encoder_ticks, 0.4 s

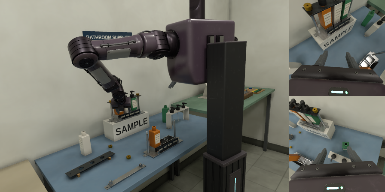R joints 35 57 -32 102 -67 -12 -105, 552 -224 319, 41 43 -80, 62 -78 -10, 68. L joints 68 89 -108 126 -13 -15 -106, 426 249 243, 55 -36 -75, -53 -85 1, 60. Torso joints 920. Base. Camera -617 687 589, 85 -48 -22, -50 -86 -7
2446,2699,1688,3207,1283,1913,848,68,2827,3060,817,3484,1898,1875,839,60,920,0,0,2048

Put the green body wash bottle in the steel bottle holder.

2611,2504,1525,2914,1201,1758,808,68,2891,2998,818,3395,1847,1768,1054,60,919,0,0,2048
